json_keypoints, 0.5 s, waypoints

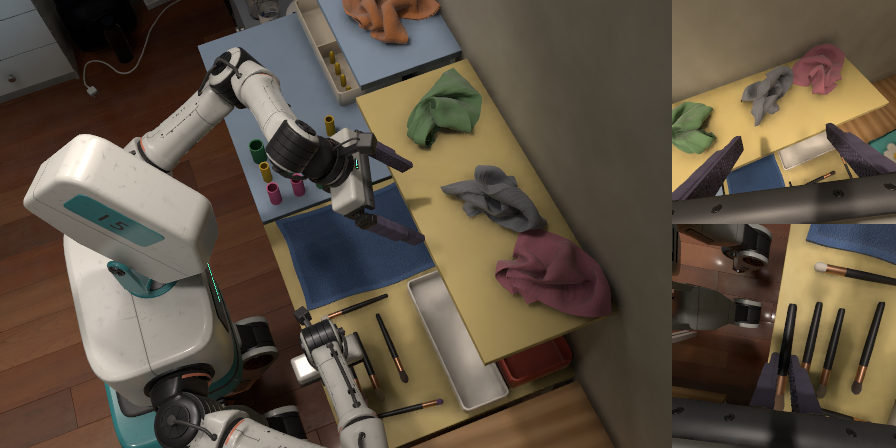R 291 -166 45, 0 0 -100, 100 3 0, 16. L 503 -53 464, 62 -17 -77, -26 -97 0, 128. Base. Camera 267 -600 1515, 9 46 -88, 93 -35 -9
{"right": {"points": [290.2, -166.1, 164.7, 272.5, -166.3, 44.6, 308.7, -165.2, 44.7]}, "left": {"points": [428.6, -32.9, 555.6, 483.6, -124.3, 463.4, 522.4, 18.6, 463.8]}, "base": [0.0, 0.0, 0.000]}

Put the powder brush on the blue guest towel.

{"right": {"points": [355.5, 24.3, 179.4, 338.5, 24.6, 59.5, 371.9, 24.5, 59.4]}, "left": {"points": [429.1, -32.6, 555.4, 484.0, -124.0, 463.2, 522.8, 18.8, 463.5]}, "base": [-0.1, 0.0, 0.000]}
